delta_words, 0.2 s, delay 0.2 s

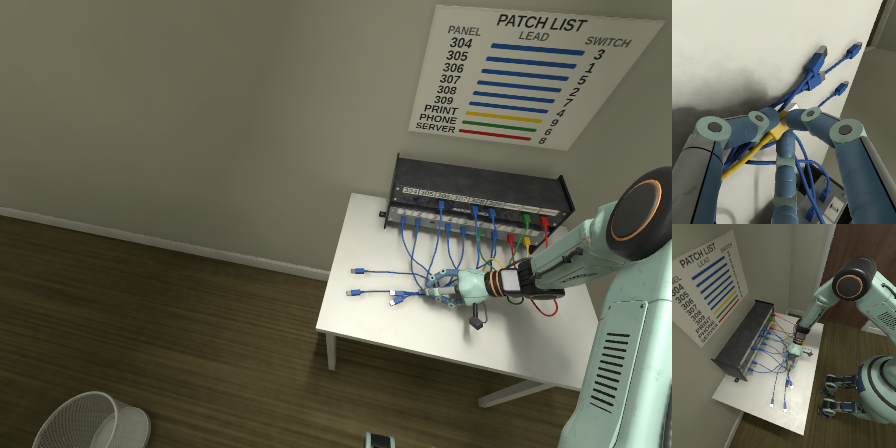R 253 723 343, -71 67 22, -49 -69 54, 9, tips 0 -13 146, 9 5 146, -12 9 146. Base. Camera 758, 0 79 62, 100 0 0

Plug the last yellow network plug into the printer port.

R left 15 up 6 near 29 close 9t500510495i487492492m513491492 B500500500
